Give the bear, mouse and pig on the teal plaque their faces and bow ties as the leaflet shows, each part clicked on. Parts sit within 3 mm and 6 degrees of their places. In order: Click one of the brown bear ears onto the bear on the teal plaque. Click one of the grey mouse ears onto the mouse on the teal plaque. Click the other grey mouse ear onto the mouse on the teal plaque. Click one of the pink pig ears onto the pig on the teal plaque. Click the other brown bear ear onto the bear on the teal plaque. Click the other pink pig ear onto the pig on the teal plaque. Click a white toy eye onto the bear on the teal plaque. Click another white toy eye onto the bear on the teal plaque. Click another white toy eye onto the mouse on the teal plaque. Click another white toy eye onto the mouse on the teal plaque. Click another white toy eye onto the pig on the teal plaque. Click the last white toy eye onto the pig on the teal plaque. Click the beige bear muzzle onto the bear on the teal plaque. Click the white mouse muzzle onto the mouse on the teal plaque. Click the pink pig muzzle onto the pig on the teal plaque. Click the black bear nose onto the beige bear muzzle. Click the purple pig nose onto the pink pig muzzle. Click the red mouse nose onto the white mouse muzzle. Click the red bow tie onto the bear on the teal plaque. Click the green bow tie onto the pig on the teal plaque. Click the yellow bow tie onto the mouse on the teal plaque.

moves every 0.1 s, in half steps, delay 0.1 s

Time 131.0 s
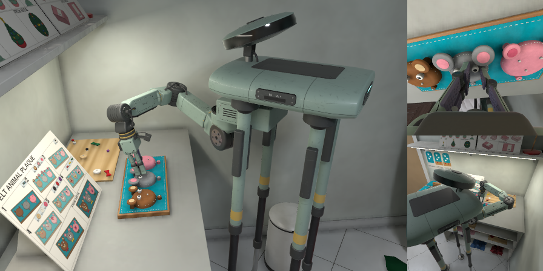C525 R437676533526597499505500600022e466623612

R497472504501500502503
R479460517503504505500
R459456534503508510500
R436466552504510512500e520478508
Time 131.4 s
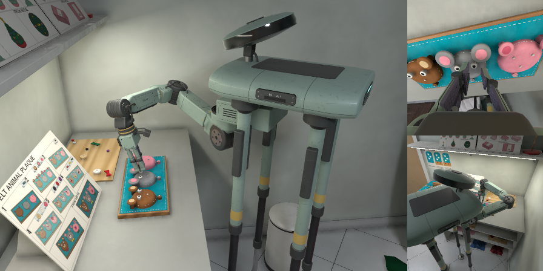C525 R434669535523597499507499600025e468619612

R421482566504510513500e518486509
R415494571505512515500
R411500573505512515500
R410502571505512515500
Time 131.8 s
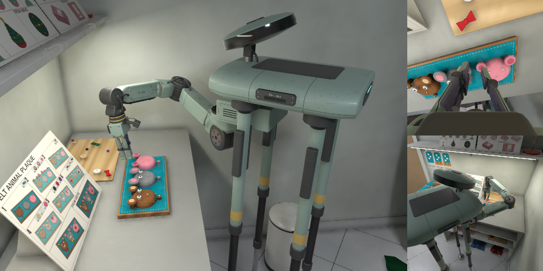C525 R419665548514599500514498599025e471618614

R410504571506512517500
R411506573506512517500
R413506572506510517500
R412506570504510518500
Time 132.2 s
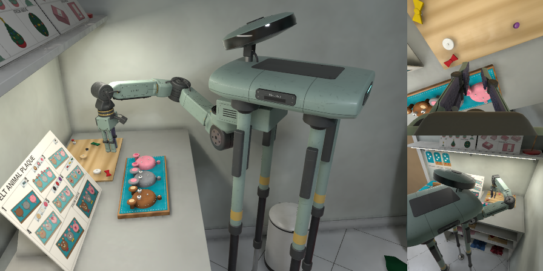C525 R400665564504600503523496597025e470619614

R408504572504512518500
R413506572506512517500
R412506570506510517500
R410504571506510517500
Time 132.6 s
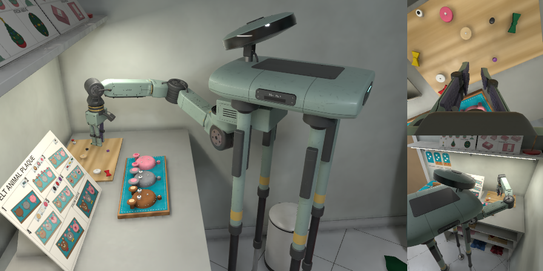C525 R381666579493600506532497595025e467620612

R410504571507512519500
R409506574507512519500
R409508574506512517500
R412512570506512517500
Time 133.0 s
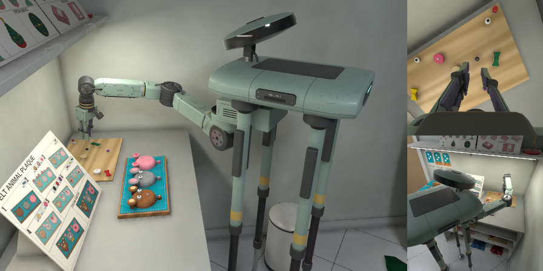C525 R362667595482598511540497591025e460622606

R413518568507512519500
R421528561506510517500
R435536550505508515500
R460536531505506511500
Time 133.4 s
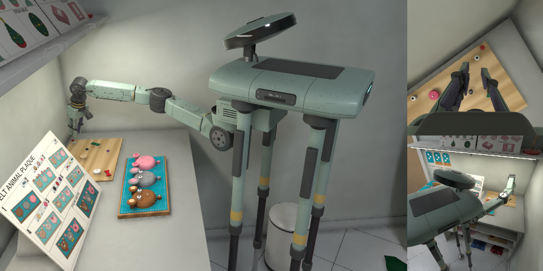C525 R344670610473595516548499588025e450626595

R479528512504504509500
R490518503
hold
hold
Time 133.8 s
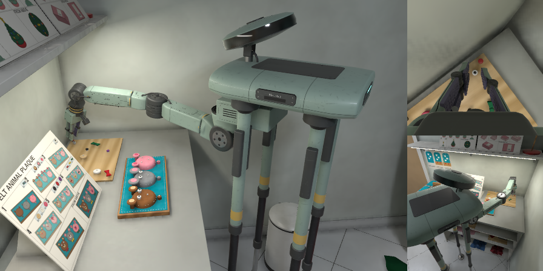C525 R338677614468593519551500586025e447630592

R500500500
hold
R500510500
R502520499
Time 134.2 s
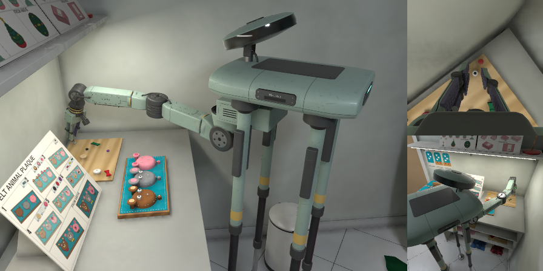C525 R338677614468593519551500586025e447630592

R503526501
R502526499
R500522500
R500514500
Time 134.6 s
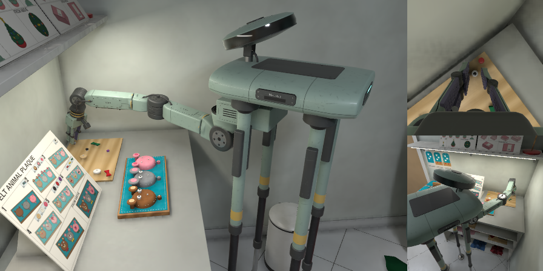C525 R339683614468593519551500586025e448633594

R500506500
R500502500
R500500500500500500482
hold
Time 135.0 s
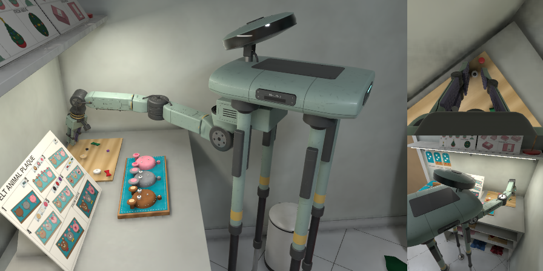C525 R339683614468593519551500586025e448633594

hold
hold
hold
hold
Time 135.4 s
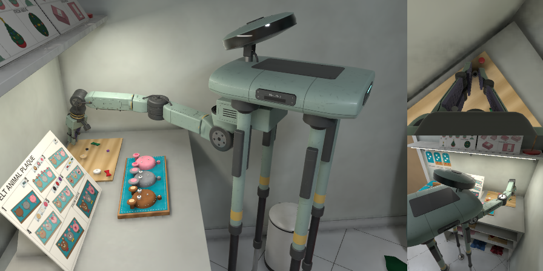C525 R339683614468593519551500586013e448633594

hold
hold
hold
hold
R500488500
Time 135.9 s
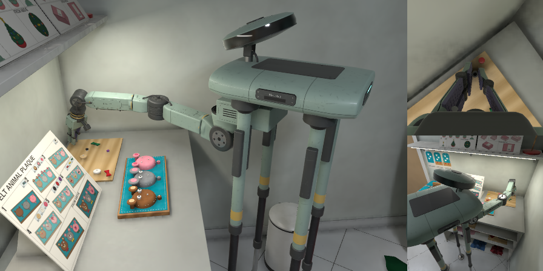C525 R339683614468593519551500586013e448633594

R502472499
R511446495500494500500
R522428487500488500500
R547430473499484498500
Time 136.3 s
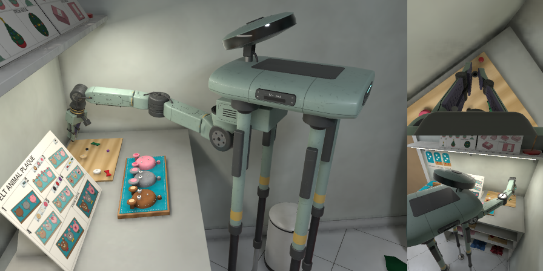C525 R341673613467593518547500588013e451628597

R572442456499482498500
R588464448499482498500
R594480442497480499500
R595492440496480497500
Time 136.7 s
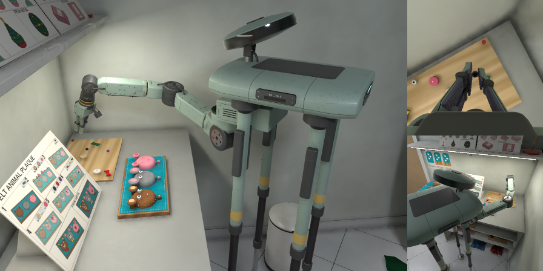C525 R356664603464592514537500593013e463622609

R594498442498482496500
R596500441499482498500
R595502440499480498500e562502536
R597502439498480496500
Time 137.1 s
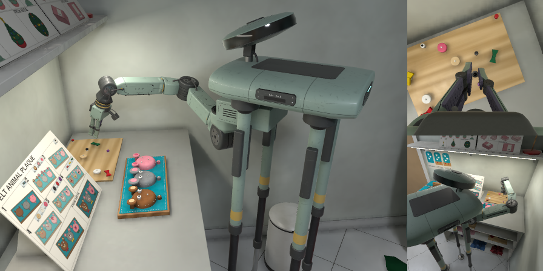C525 R377663591463592510523499597013e480619620

R595502440498482496500
R596500441498482496500
R596500441497480499500
R595502440497480499500
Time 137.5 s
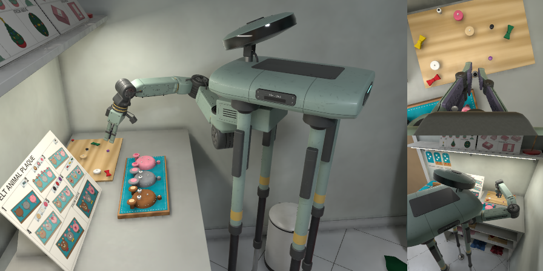C525 R401663576462592503507499600013e496619627

R593504441499482498500
R593504441498482496500
R593506441498480496500
R587510446499482498500
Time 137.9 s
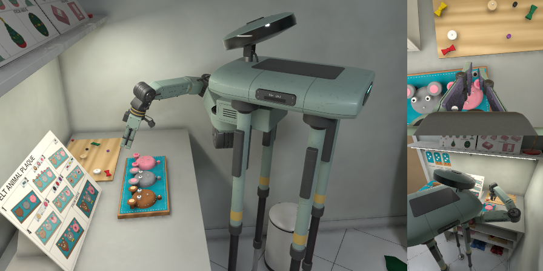C525 R421664563462593498493500600013e506619630

R575516454499484498500
R551520468499488498500
R527518482497492499500
R509512491
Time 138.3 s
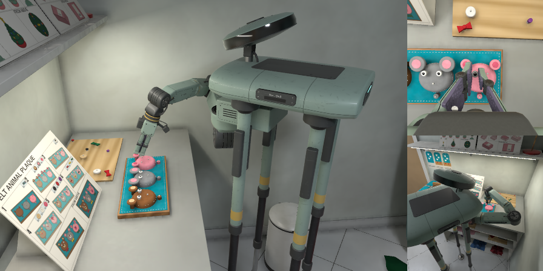C525 R433667556463593495485499599013e509621631

hold
R499500498
hold
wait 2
R500512500
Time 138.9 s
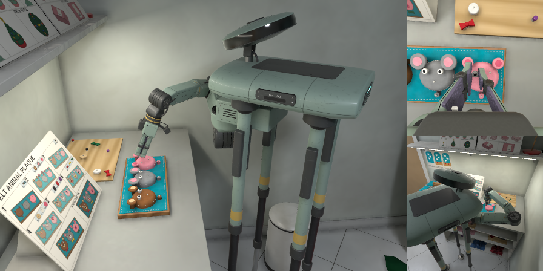C525 R433668556463593494484500599013e510622631

R500524500
R500524500
R501518502
R501514502
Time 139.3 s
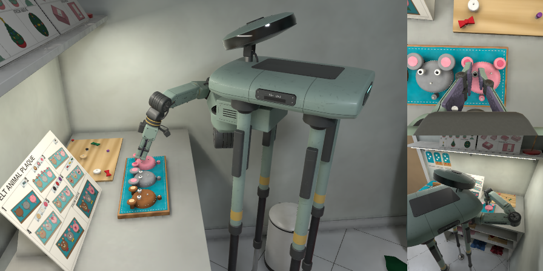C525 R433672556463593494484500599013e510623632

R500512500
R499514498
R497516499
R498518501
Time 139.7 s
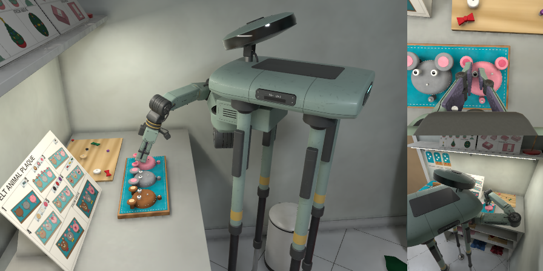C525 R433675556463593494484500599013e510625632

R496524500
hold
R496526500501500497500
hold
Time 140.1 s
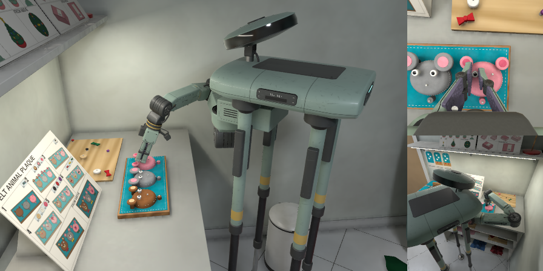C525 R433675556462592494484500599013e510625632

hold
R498512501
R500500500
R500498500
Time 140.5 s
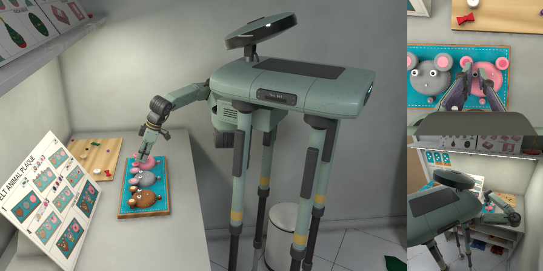C525 R433675556462593494484500599013e510625632

hold
hold
hold
hold
R500500500500500500510
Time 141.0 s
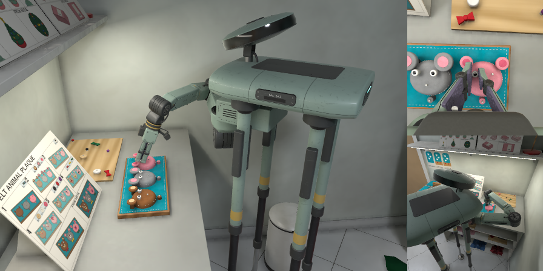C525 R433675556463593494484500599013e509625632

hold
hold
hold
hold
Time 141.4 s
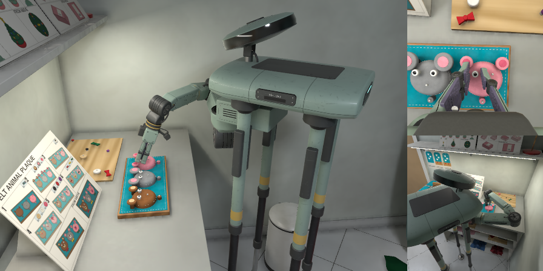C525 R433675556463593494484500599023e509625632

R500498500
R500486500
R496472500
R471460501500502500503
R443456502500504500500
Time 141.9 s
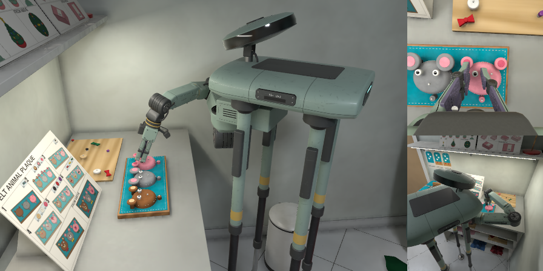C525 R432671556463593494484500599023e508622631

R415470500500504500500
R396484498500504500500
R390496499500504500500
R386500500501506502500
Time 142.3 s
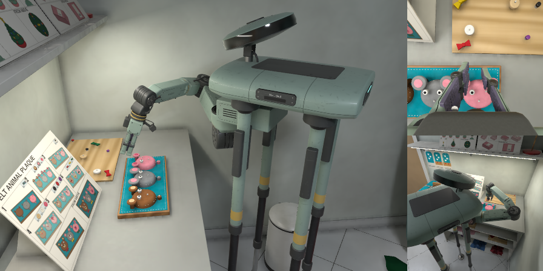C525 R413665556464593495487500599026e492618626

R389504501501506502500
R386506500
R386506500501504502500
R386506500499506503500
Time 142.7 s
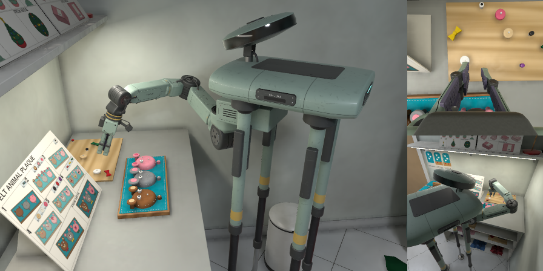C525 R391666556464593496490500599026e479618619

R386506500499506503500
R388508499501504502500
R390512499502504504500
R391520500502506504500
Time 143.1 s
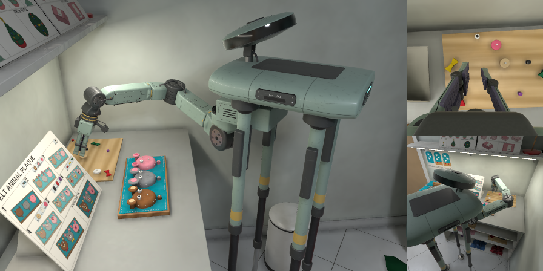C525 R364667556464593497494501600026e459621605

R402530501
R415538500501504502500
R446538500
R473532500
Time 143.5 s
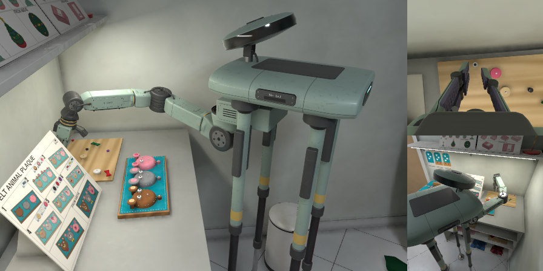C525 R346672556464593499497500600026e450625594

R492518502502502504500
hold
hold
R503510501
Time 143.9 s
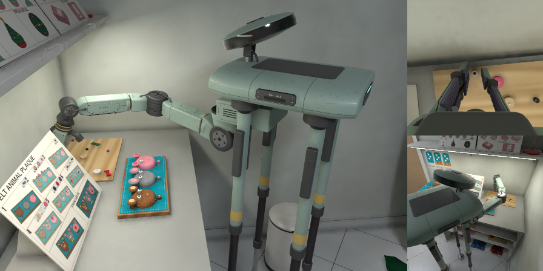C525 R342676556463593500498500600026e448627592

R503522501
R502528499
R502528499
R502522499
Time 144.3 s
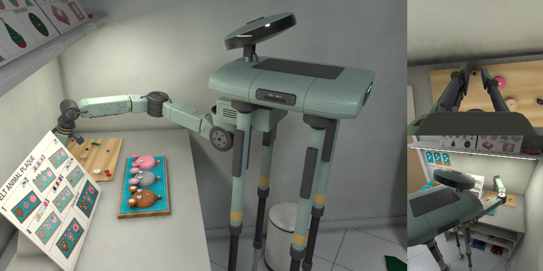C525 R343681556463593500498500600026e448630593

R500514500
hold
hold
R500500500498500501481
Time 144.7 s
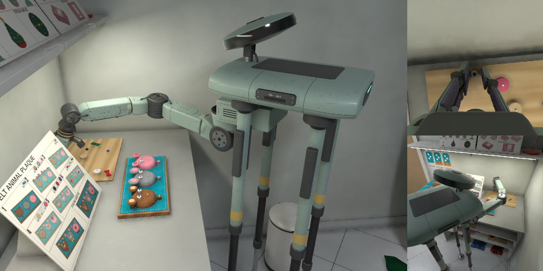C525 R343683556463593500498499600026e448631593

hold
hold
hold
hold
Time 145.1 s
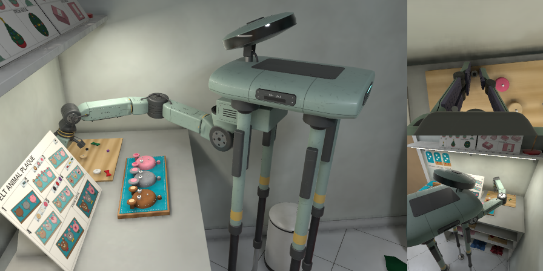C525 R343683556462593499498500600015e448631594

hold
hold
hold
hold
